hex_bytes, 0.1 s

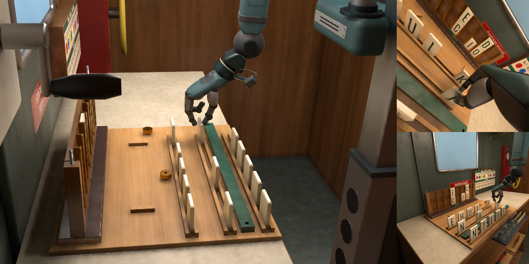R 20 521 1155, -1 99 10, -99 0 -14, 3, tips 15 34 125, 16 62 125, 6 44 74. Base. Camera 597, 1 43 90, 100 -3 0

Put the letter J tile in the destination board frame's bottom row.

800800800800800800FFF8018128008007ED800800800800800800800
